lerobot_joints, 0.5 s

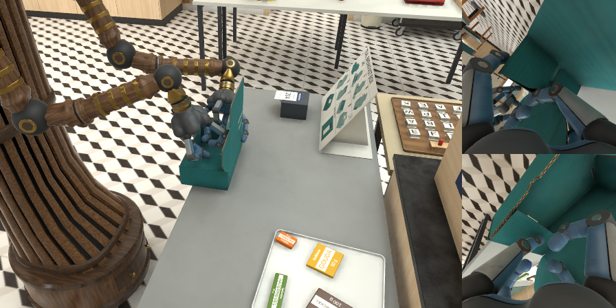R joints -19 9 -3 100 -7 -88 20, 666 -51 96, 38 0 -93, 93 1 38, 13, tips 0 2 177, 34 0 132, 0 35 132, -34 0 132. L joints -4 17 21 71 48 -98 -104, 664 115 60, 4 -82 -58, 6 58 -81, 0, tips 0 -22 149, 87 -2 182, 0 -35 132, -90 8 179. Torso joints 503. Base. Camera 967 -992 841, -18 78 -60, 97 23 0
{"right_j1.pos": -19.1, "right_j2.pos": 8.7, "right_j3.pos": -2.7, "right_j4.pos": 100.2, "right_j5.pos": -7.4, "right_j6.pos": -88.0, "right_j7.pos": 20.2, "right_grip.pos": 7, "right_thumb_x.pos": 0.0, "right_thumb_y.pos": 2.3, "right_thumb_z.pos": 177.1, "right_index_x.pos": 34.0, "right_index_y.pos": 0.1, "right_index_z.pos": 131.6, "right_middle_x.pos": -0.3, "right_middle_y.pos": 34.6, "right_middle_z.pos": 131.9, "right_ring_x.pos": -34.5, "right_ring_y.pos": 0.3, "right_ring_z.pos": 132.1, "left_j1.pos": -4.3, "left_j2.pos": 17.4, "left_j3.pos": 20.6, "left_j4.pos": 71.0, "left_j5.pos": 47.8, "left_j6.pos": -98.3, "left_j7.pos": -104.3, "left_grip.pos": 0, "left_thumb_x.pos": 0.0, "left_thumb_y.pos": -22.3, "left_thumb_z.pos": 149.0, "left_index_x.pos": 86.8, "left_index_y.pos": -2.3, "left_index_z.pos": 182.3, "left_middle_x.pos": 0.0, "left_middle_y.pos": -34.7, "left_middle_z.pos": 132.0, "left_ring_x.pos": -90.2, "left_ring_y.pos": 7.6, "left_ring_z.pos": 179.4, "t1.pos": 503.4, "forward.pos": 0.0, "left.pos": 0.0, "turn_left.pos": 0.0}

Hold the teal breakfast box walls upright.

{"right_j1.pos": -21.6, "right_j2.pos": 13.8, "right_j3.pos": -5.9, "right_j4.pos": 88.9, "right_j5.pos": -17.9, "right_j6.pos": -92.7, "right_j7.pos": 22.3, "right_grip.pos": 9, "right_thumb_x.pos": 0.0, "right_thumb_y.pos": -3.7, "right_thumb_z.pos": 180.2, "right_index_x.pos": 34.0, "right_index_y.pos": 0.1, "right_index_z.pos": 131.7, "right_middle_x.pos": -0.2, "right_middle_y.pos": 34.7, "right_middle_z.pos": 131.8, "right_ring_x.pos": -34.4, "right_ring_y.pos": 0.3, "right_ring_z.pos": 131.9, "left_j1.pos": -4.2, "left_j2.pos": 17.5, "left_j3.pos": 20.6, "left_j4.pos": 70.7, "left_j5.pos": 47.6, "left_j6.pos": -98.3, "left_j7.pos": -104.4, "left_grip.pos": 2, "left_thumb_x.pos": 0.0, "left_thumb_y.pos": -10.3, "left_thumb_z.pos": 153.2, "left_index_x.pos": 81.7, "left_index_y.pos": 4.3, "left_index_z.pos": 181.6, "left_middle_x.pos": -0.2, "left_middle_y.pos": -33.8, "left_middle_z.pos": 132.6, "left_ring_x.pos": -83.2, "left_ring_y.pos": 10.1, "left_ring_z.pos": 180.3, "t1.pos": 503.1, "forward.pos": 0.0, "left.pos": 0.0, "turn_left.pos": 0.0}
